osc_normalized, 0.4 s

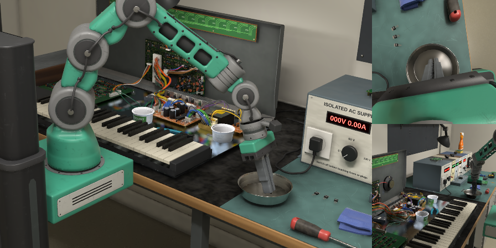R 371 -428 839, 2 -36 -93, -100 -7 0, 5. Camera -952 -1168 1612, 73 57 -37, 63 -78 3

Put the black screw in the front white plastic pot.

[0.002, 0.037, 0.193, 0.000, 0.000, 0.001, 1.00]
